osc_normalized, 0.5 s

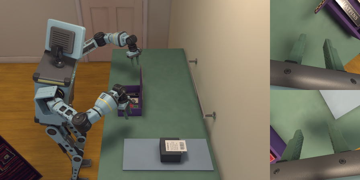R 531 -310 183, 24 -11 -96, -36 -93 1, 48. L 590 234 227, 15 -18 -97, -86 -52 -4, 34. Base. Camera 570 -1557 1435, 0 77 -64, 100 -1 -1

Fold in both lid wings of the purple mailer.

[0.119, 0.141, 0.086, -0.027, -0.007, 0.539, 0.19, 0.169, -0.195, 0.136, 0.004, -0.068, -0.522, 0.38, 0.000, 0.000, 0.000]
